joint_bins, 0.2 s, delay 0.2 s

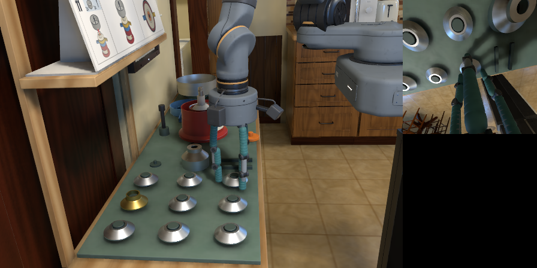R joints 22 -74 43 117 -6 22 16, 414 202 31, 0 0 -100, 49 -87 0, 56. Torso joints 829. Camera 374 932 434, 14 -92 -38, -99 -12 -6

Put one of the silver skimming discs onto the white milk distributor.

129 130 117 131 126 138 122 104 128
